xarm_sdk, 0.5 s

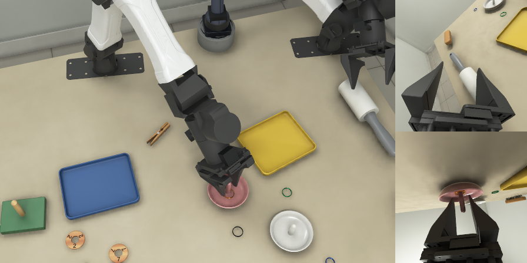R 455 -48 28, 58 38 -72, -54 84 1, 33. L 278 304 115, 88 -6 -48, -38 -70 -60, 75. Camera 882 -189 961, -52 9 -85, 14 99 2
right.set_servo_cartesian([455.0, -48.0, 27.6, 179.0, 43.6, -148.0])
right.set_gripper_position(373)
left.set_servo_cartesian([277.8, 303.9, 114.5, -128.3, -39.7, -67.2])
left.set_gripper_position(850)

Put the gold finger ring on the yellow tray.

right.set_servo_cartesian([457.3, -47.0, 18.3, 179.1, 43.9, -148.0])
